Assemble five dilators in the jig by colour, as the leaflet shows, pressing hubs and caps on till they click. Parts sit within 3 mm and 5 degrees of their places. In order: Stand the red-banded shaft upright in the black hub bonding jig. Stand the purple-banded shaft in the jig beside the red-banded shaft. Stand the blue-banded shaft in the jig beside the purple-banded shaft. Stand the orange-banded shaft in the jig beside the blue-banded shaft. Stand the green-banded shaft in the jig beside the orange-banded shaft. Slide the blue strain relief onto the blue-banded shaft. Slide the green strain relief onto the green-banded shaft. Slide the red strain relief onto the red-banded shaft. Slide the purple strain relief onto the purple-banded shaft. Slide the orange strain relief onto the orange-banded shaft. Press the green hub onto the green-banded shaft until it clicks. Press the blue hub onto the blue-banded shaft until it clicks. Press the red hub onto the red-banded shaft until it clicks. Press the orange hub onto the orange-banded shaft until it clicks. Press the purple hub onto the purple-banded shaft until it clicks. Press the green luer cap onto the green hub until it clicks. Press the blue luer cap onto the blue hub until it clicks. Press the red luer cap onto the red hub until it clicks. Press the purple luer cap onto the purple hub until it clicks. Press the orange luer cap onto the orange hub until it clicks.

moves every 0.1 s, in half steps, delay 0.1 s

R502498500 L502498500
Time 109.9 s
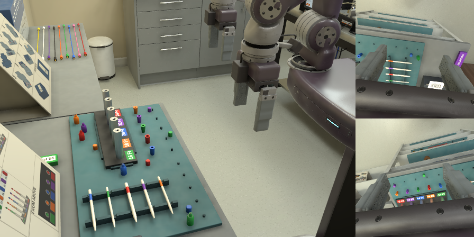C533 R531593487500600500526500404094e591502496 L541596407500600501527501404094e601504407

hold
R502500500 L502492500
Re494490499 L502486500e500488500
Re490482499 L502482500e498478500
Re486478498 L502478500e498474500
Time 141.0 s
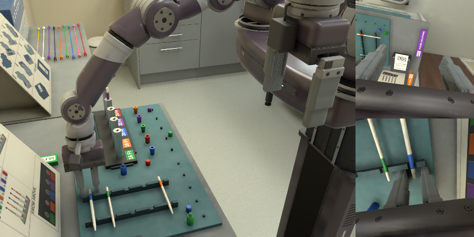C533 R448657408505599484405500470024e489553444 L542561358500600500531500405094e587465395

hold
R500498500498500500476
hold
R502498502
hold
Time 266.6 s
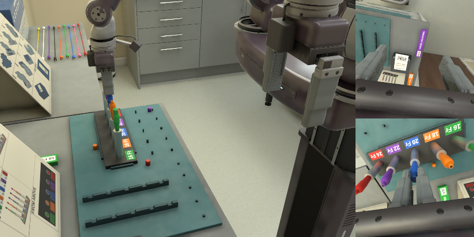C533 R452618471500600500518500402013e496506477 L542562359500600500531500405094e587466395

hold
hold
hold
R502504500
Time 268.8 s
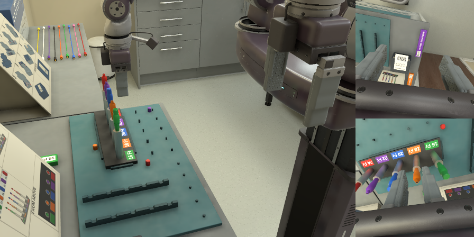C533 R465612456499600500523501403028e505498468 L543561359500600500531500405094e587466395

R547582451498494500500
R542586454498494500500
R541590458498494500500
R539592462
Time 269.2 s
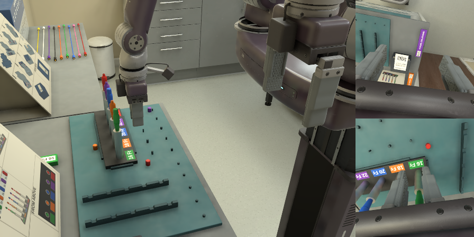C533 R475629444500600501527501404028e503509458 L542561359500600500531500405094e587466395

R531588471498496502500
R519580483498496502500
R509556493
R504524501
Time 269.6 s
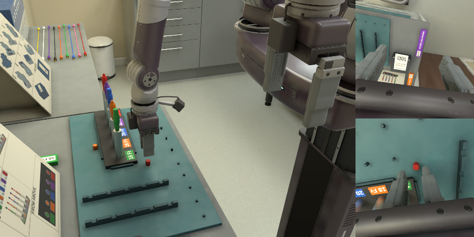C533 R482648438500600501530501405028e500524449 L543561358500600500531500405094e587466395

R502506502
R502500502500498500500
hold
hold
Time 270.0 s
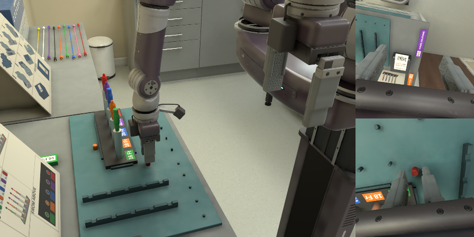C533 R482652438500600500530500405028e500527449 L543561359500600500531500405094e587466395

R500510500
R502520500
R502524502
R502520502
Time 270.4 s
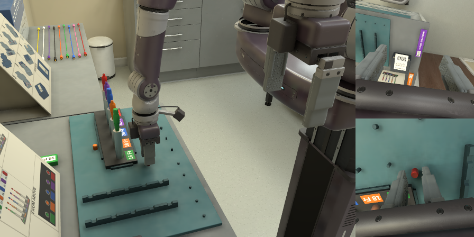C533 R482654438501600501531500405028e499530448 L542561358500600500531500405094e587466395

R502512502
hold
hold
hold
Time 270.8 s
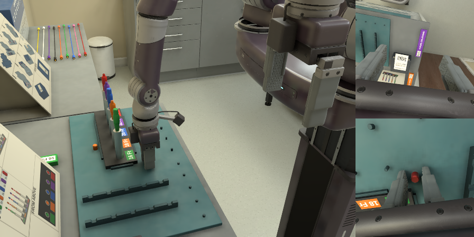C533 R482657438500600501531500405028e499533448 L542561358500600500531500405094e587466395

hold
R502498500500500500472
hold
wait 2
R501494504
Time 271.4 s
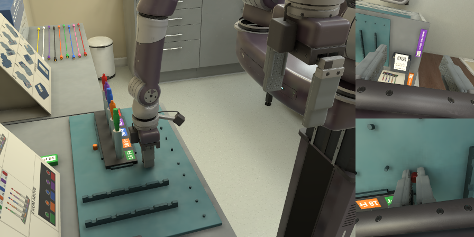C533 R482657438500600501531500405013e499532448 L542561358500600500531500405094e587466395

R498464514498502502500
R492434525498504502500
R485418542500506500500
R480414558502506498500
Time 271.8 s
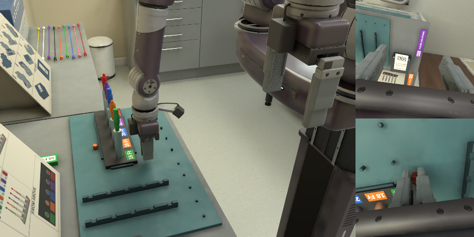C533 R481650440499600499530500404013e499525451 L542562358500600500531500405094e587466395

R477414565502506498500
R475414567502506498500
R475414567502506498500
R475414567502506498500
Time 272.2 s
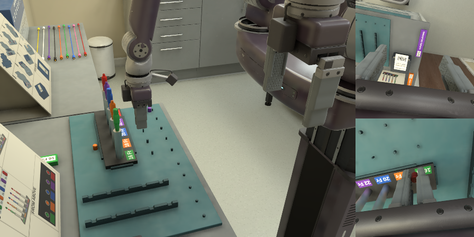C533 R476631453500600499525500403013e501509463 L542561359500600500531500405094e587466395

R473416568502506498500
R468422572502506500500
R457438576502506500500
R446458582502506498500
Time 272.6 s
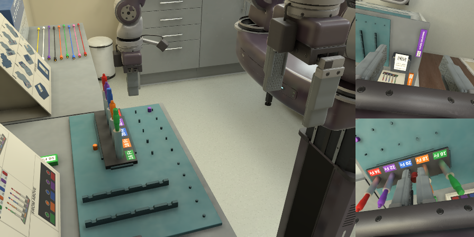C533 R469614467500600500521500402013e505497475 L542561359500600500531500405094e587466395

R436476585500508498500
R429492586500508500500
R427498585502506502500
R430502582502506502500
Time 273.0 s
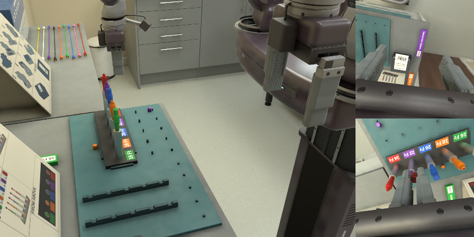C533 R456608485501600499516499401013e501498485 L542561359500600500531500405094e587466395

R445514564
R464524545502504502500
R484518524
hold
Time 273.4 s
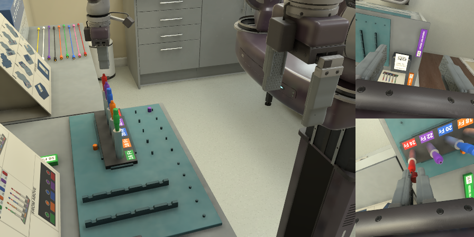C533 R444611499501600499513499401013e494506493 L542561359500600500531500405094e587466395

R502498498502500500500
R502498498
hold
R502500500
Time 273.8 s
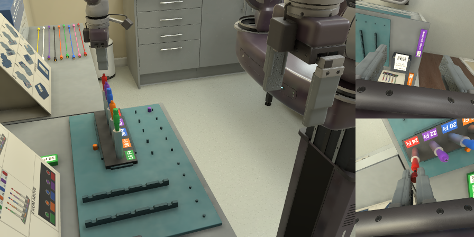C533 R443612500500600500513500401013e493507493 L543561359500600500531500405094e587466395

R502510498
R502520498
R500522498
R502518500
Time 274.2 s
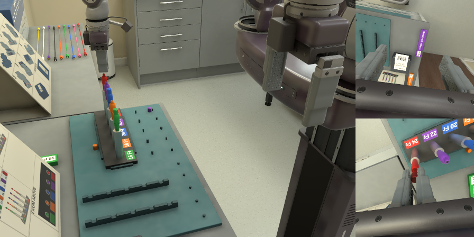C533 R443615499501600500512500401013e492509493 L542561359500600500531500405094e587466395

R502510500
hold
hold
hold
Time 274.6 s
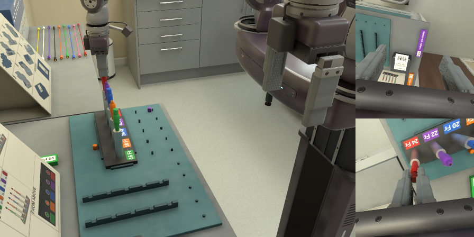C533 R443618499500600500512500401013e491511493 L542561359500600500531500405094e587466395

hold
R502508500
R502516500
R504514501
R504514501
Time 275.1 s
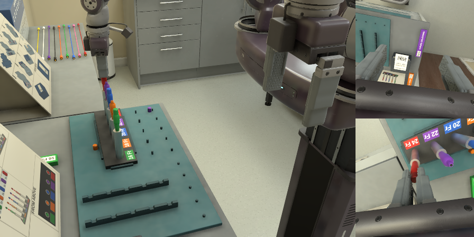C533 R442619499500600500513500401013e491512493 L542561359500600500531500405094e587465395

R504516501
R502514500
R504504501
R504494501
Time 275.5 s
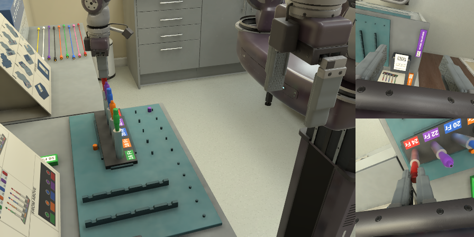C533 R442619499500600500513500401013e491512493 L543561359500600500531500405094e587465395

R502490500
R502488500
hold
hold
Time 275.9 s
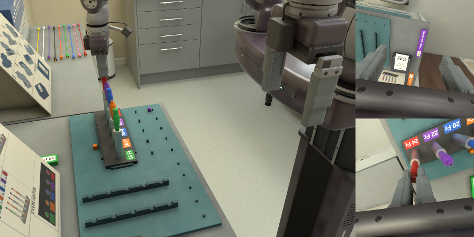C533 R442618499500600500513500401013e492511493 L542561359500600500531500405094e587466395

hold
R502498500
hold
R502504500
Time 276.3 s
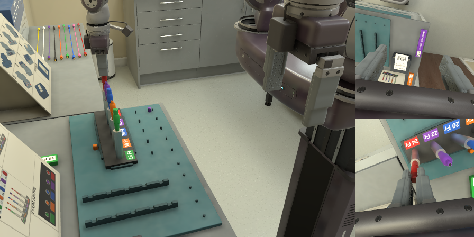C533 R443617499500600500512500401013e492510493 L542561359500600500531500405094e587466395

R502510500
hold
hold
hold
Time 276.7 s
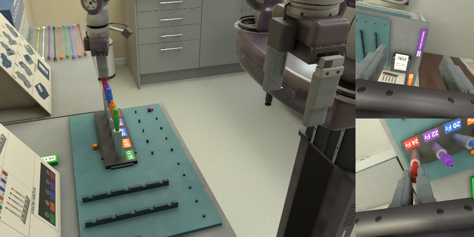C533 R442619500500600500513500401013e491511493 L542561359500600500531500405094e587466395

R504500501500500500515
hold
hold
hold
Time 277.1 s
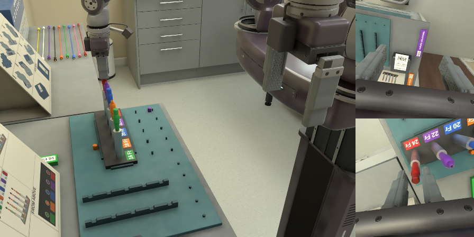C533 R443619500500600500513500401028e491511493 L542561359500600500531500405094e587466395

R508484501500496500500
R520462503500490500500
R537476510500484500500
R556524517500482500500
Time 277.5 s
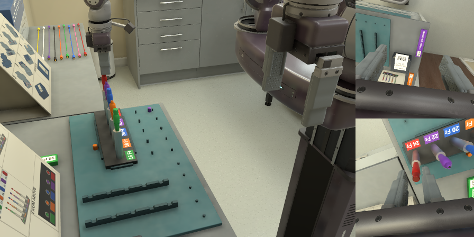C533 R445614500500600500518500402028e493508493 L542561359500600500531500405094e587466395

R567560521500482500500
R569572521500482500500
R569572521500484500500
R570572519500484500500
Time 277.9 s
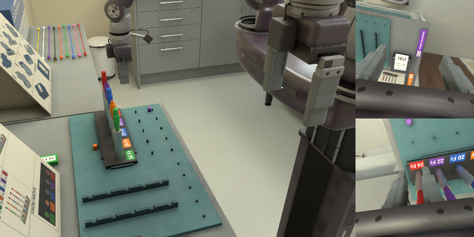C533 R459628505500600500531500405028e495510497 L542561359500600500531500405094e587466395

R570572519500484500500
R570570519500482500500
R560568518502484500500
R537562512502488500500
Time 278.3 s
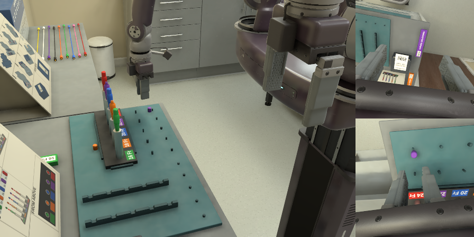C533 R473644509501600500543499410028e495518503 L542561359500600500531500405094e587466395

R519546505
R508520501500498500500
hold
hold
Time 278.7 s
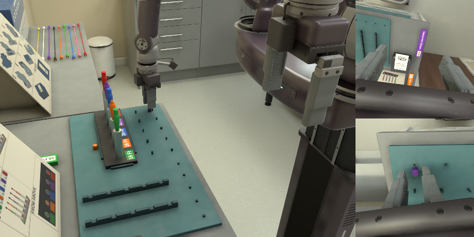C533 R477652511501600500547500411028e494526505 L542561359500600500531500405094e587466395

hold
hold
R502510498
R502520498
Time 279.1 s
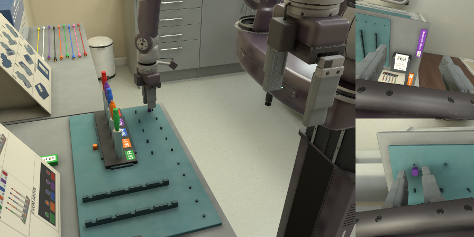C533 R477652511501600500546500411028e494526505 L542561359500600500531500405094e587466395

R502524498
R500520500
hold
hold
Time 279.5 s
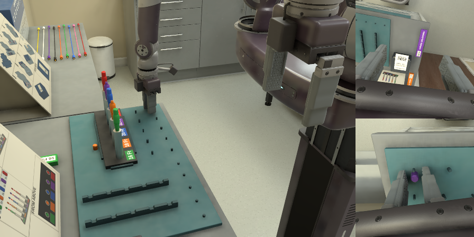C533 R477657510501600500546500411028e492531505 L542561359500600500531500405094e587466395

R502498498
hold
hold
hold
R502498500500500502472
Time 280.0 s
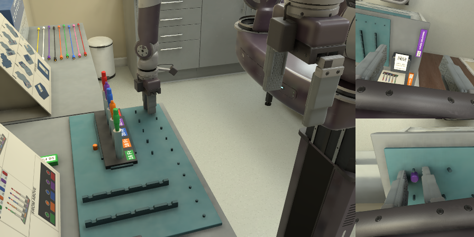C533 R477657510501600500546500411028e492531505 L542561359500600500531500405094e587466395

hold
hold
hold
R500482500
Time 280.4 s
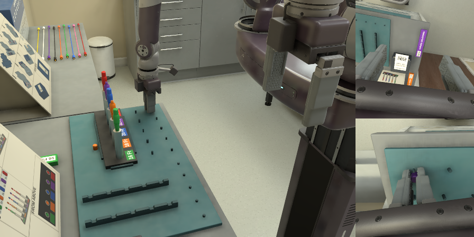C533 R477657510500600500546500411012e493531506 L542561359500600500531500405094e587466395

R502450500500504500500
R499422496500508500500
R493408491500508498500
R483406481500510498500
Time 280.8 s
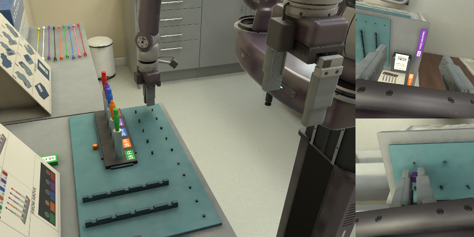C533 R477648510499600500544500410013e495522505 L542561359500600500531500405094e587466395

R470414471500512498500
R454424460500512498500
R445434453498512500500
R438438447498510500500
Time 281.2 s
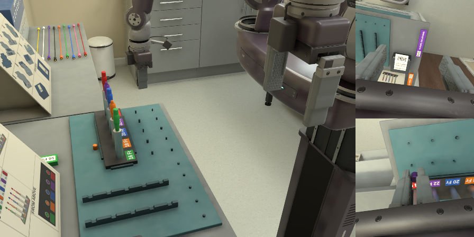C533 R470629504500600501537501407013e498508498 L543561359500600500531500405094e587466395

R438442447498510500500
R438442447500510500500
R440442448500510500500
R449456453498510500500
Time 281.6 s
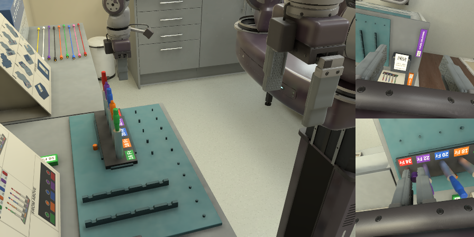C533 R456616493500600501529501404013e498503489 L542561359500600500531500405094e587466395

R463484466498510500500
R477502480
R491504492500502502500
R500500498
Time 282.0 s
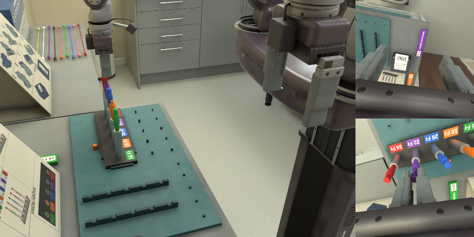C533 R447612485501600500523500403013e495504485 L542561359500600500531500405094e587466395

hold
hold
hold
R502510500
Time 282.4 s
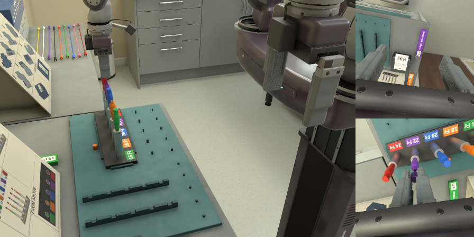C533 R447612485500600500523500403013e495504485 L543561359500600500531500405094e587466395

R504522501
R504524501
R502520500
R502510500
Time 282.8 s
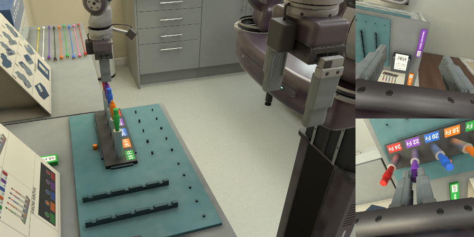C533 R447616485500600500523500403013e494506485 L542561359500600500531500405094e587466395

hold
hold
hold
hold
R502508500
